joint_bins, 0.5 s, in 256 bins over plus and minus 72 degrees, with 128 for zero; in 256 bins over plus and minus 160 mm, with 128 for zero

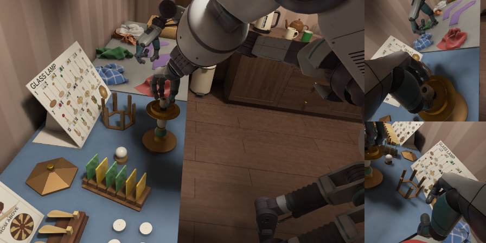R joints 82 62 -37 81 94 -76 -35, 775 -491 967, -4 3 -100, 71 70 0, 16, tips 24 33 134, 25 83 136, 9 54 93. L joints 158 3 -136 108 74 -17 70, 661 -191 974, 1 0 -100, -66 76 -1, 42, tips 21 -27 153, 34 -89 154, 9 -89 154. Torso joints 407. Base. Camera 618 588 1481, -4 -79 -61, -99 -6 14

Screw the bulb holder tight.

128 128 128 128 128 128 128 34 128 128 128 128 128 128 128 128 128 122 130 140 131 118 93 166 90 128 128 128 128 128 128 128 128 128 127 128 128 128
